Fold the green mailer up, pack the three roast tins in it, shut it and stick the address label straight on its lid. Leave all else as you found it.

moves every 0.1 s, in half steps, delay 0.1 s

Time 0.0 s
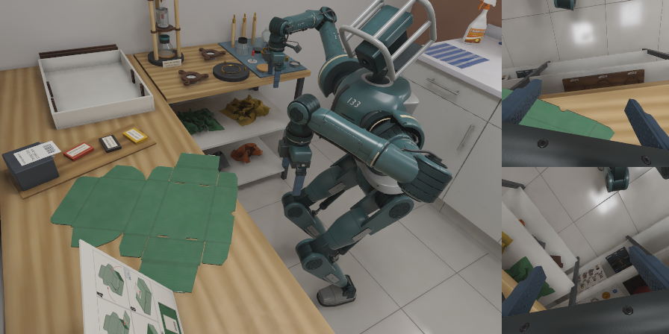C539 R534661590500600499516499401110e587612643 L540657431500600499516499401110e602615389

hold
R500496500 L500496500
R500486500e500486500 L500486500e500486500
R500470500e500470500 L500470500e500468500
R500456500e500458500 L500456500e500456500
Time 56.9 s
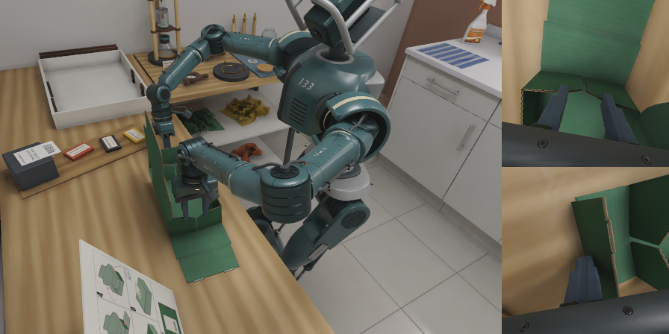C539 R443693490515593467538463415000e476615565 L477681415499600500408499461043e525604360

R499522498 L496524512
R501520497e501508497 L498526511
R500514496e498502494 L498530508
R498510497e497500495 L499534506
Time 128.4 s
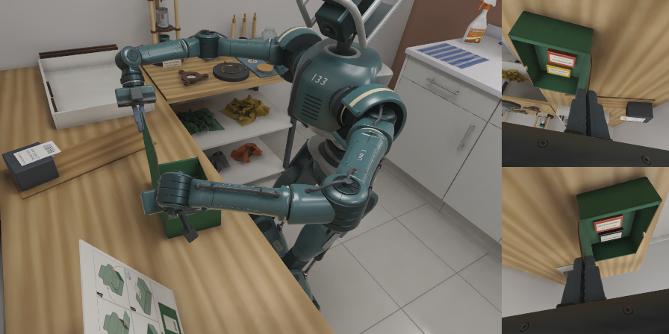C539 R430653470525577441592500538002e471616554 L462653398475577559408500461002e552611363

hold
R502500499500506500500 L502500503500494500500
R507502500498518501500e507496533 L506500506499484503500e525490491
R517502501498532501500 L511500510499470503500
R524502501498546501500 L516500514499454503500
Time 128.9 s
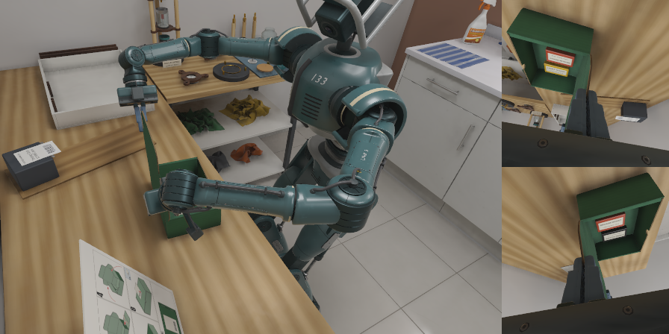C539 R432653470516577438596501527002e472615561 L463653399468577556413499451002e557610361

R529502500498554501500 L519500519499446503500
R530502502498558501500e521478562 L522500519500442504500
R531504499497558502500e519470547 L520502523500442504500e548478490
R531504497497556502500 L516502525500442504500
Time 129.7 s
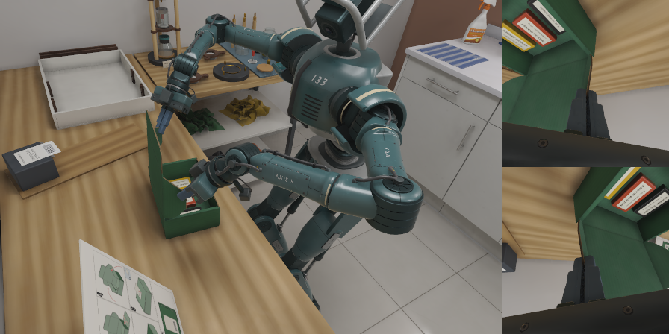C539 R443654469461572443586505449002e477608575 L471654407432573513476495403002e571604358

R526510488492554503500 L509506528504446509500
R523510488491554504500 L506506527504446509500
R521510484489556505500e473518432 L503508527503444512500e421506525
R522512486487556506500e475520421 L503508527504444514500e410506534
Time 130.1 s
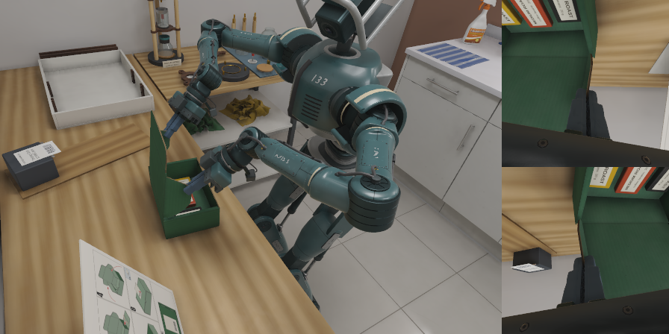C539 R448655467438566458559504419002e473612564 L472655412427566486516497401002e558606361

R524518489484550513500 L509514525501452521500
R529528498478540524500 L520524523496462534500
R532536505473526536500 L527534520491474544500
R531544511473516543500e504566462 L530542516485484550500e449570535
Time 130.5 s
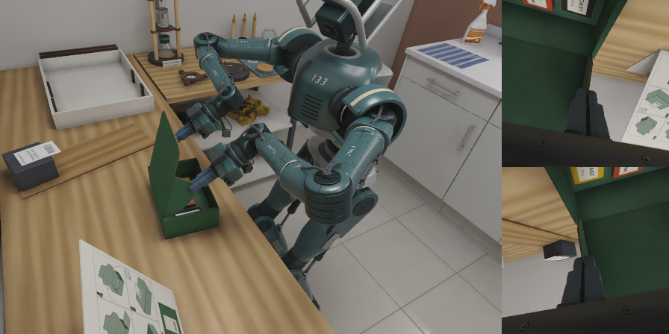C539 R454659465417547469534499406002e471621550 L476659418420547463543502410002e543615368

R526548514476508547500e507562467 L528546513482492550500
R521550515477502549500e513568475 L524548508478500550500e479584530
R519548514482500545500e518578488 L522544505479502545500e500590522
R514536510486500533500e522572500 L517534501483502533500e513576513
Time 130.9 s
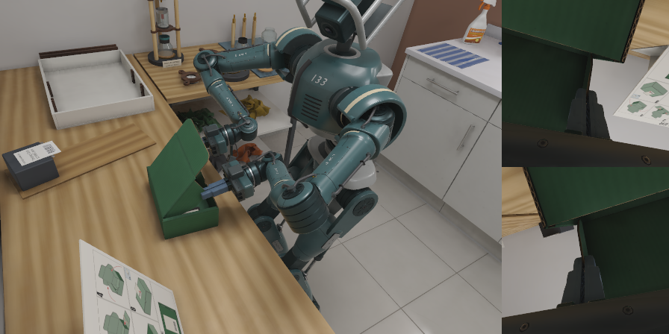C539 R459667467407514466534496406002e472631546 L481668420410514459542504410002e538627374

R507524507491500520500e518550510 L510520501489500519500e516550506
R502510506497500509500 L504508500495500510500
hold
hold
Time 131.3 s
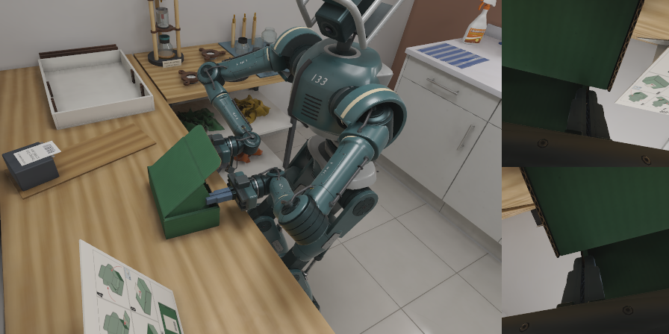C539 R461671468407500464536497407002e475641546 L483671421409500459541504409002e540638376

hold
L498500497500500500540
L498500497501500502540
L499500498501500502540
L501500502500500500540
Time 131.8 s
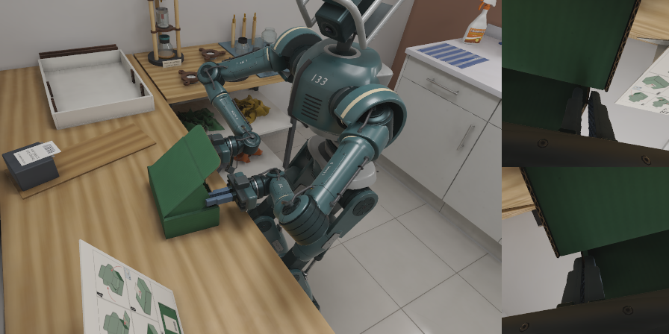C539 R461671468407500464536496407002e475641546 L483671420409500459541504409014e540638375

L501498502500500500537
hold
hold
hold
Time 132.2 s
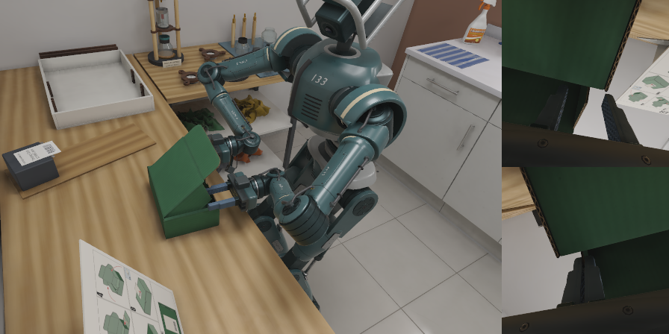C539 R461671468407501464535497407002e475641546 L483671420409500459541504409055e540638375

hold
hold
L513500491500502496500e519500485
L545498473495506489500e566500455
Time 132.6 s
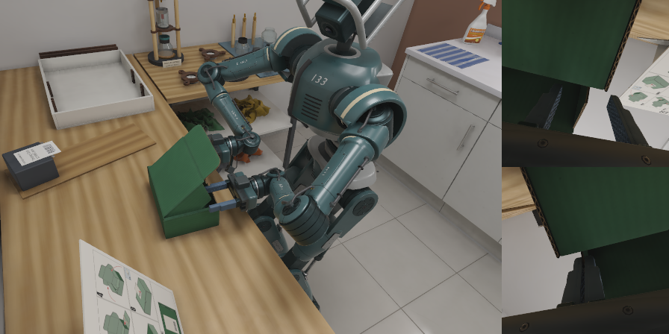C539 R461671468407500464535497407002e475641546 L483671420409500459541504409060e540638375

L549494447491512482500e614484429
L517490423486520475500e632444421
L476482415481526467500e622410435
L456478414476528456500
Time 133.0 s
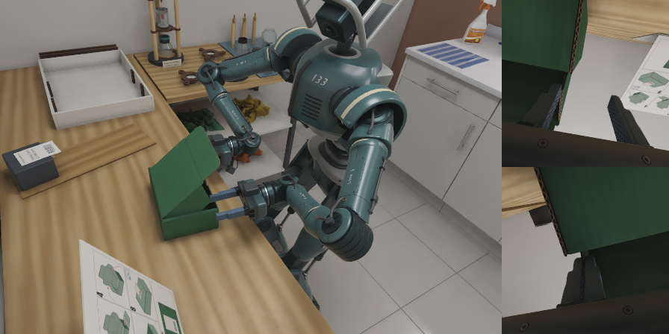C539 R462671467407500462538498407003e475641546 L488669411405511472527493404063e559633363

L459472419471524452500e599412469
L472464428468522451500e586430482
Re499496510 L484456475474532453500e556434495
L494452502479532456500
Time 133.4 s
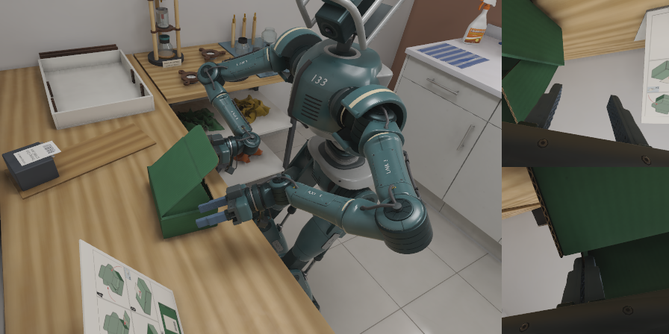C539 R461671468407500465535497407002e475641546 L480662398410542490495467406060e582612356

L501452513480530458500
L505448518478530459500
L503446519478530459500
L500442519477530458500e468434513
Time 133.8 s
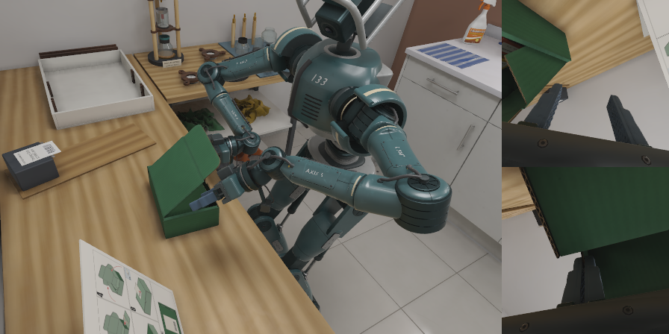C539 R461671468406500465535497406002e475641546 L481651401425566499465459416060e582598357

L498436518478534455500
L494440535478536452500
L488446563477536453500
L484460589479534456500
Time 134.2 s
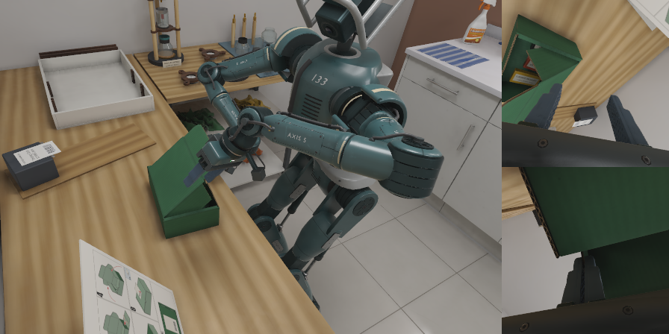C539 R461671468406500465535497406002e475641546 L480639406447585502437462432060e574587361

L483470606481530460500
L482480612481528463500e386442593
L480484613483526466500e393454603
L481494615486522471500e402472602
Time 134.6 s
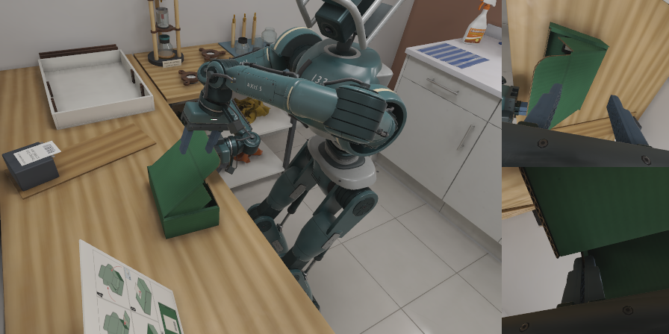C539 R461671468406500465535497406002e475641546 L477633428473596497415475454060e551573376

L483514614491514482500e417490592
L483528599496506493500e436500577
L489526574e457504554
L492518543e475504531
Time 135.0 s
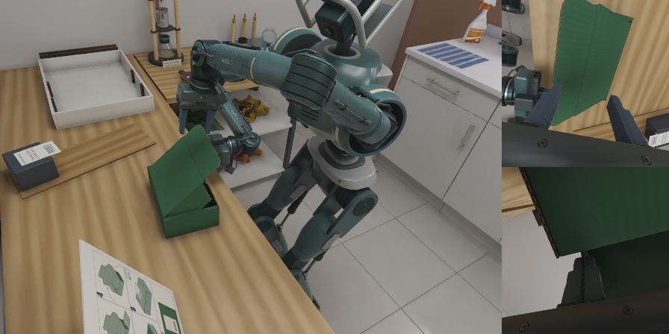C539 R461671468406500465535497407002e475641546 L473636450484598493409483462060e533569396

L498508518
hold
L500500500
hold
L499514498
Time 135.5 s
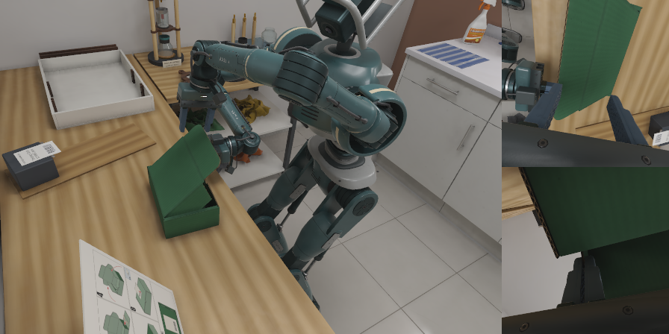C539 R461671468406500465535496407002e475641546 L473638453483598493409482462060e530569400

L499540498
L503558501
L512558504499502498500e489516502
L510558505e491512504
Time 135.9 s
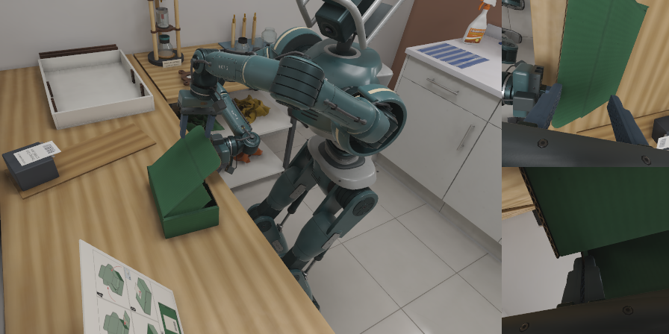C539 R460671468406500465535497406002e475641546 L473644454484599494409483462061e528572399

L504562502e486518504
L492558498495498515500e489508509
R504500500 L482548495485498539500
L476536492483500544500
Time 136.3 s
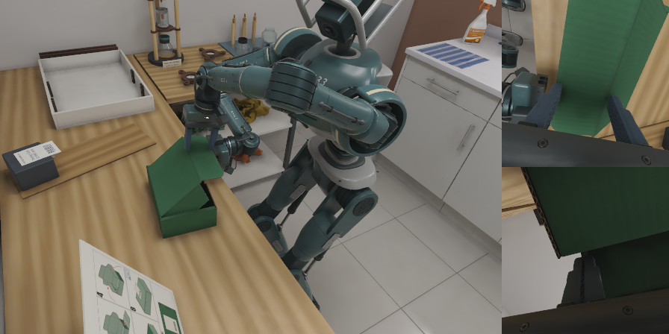C539 R460671469406500466534497406002e475641546 L474657454479597491410477463061e526573402

L471532488493502522500
L476522489499500503500
L504500500500500500500
L528480510504500488500
